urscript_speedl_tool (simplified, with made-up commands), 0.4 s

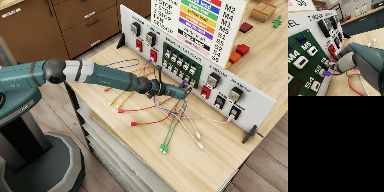R 199 933 785, 64 44 64, 69 5 -72, 0, tips 14 36 124, 16 57 126, 7 45 62. Base. Camera 1009, -1 78 62, 100 1 0

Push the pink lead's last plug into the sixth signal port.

speedl(in_tool([0.000, 0.003, -0.001, 0.02, 0.00, 0.10]), a=5)
rq_move(255)
set_thumb([0.000, 0.006, -0.002])
set_index([-0.001, -0.004, -0.001])
set_middle([0.000, 0.000, 0.000])
set_base([0.000, 0.000, -0.002])
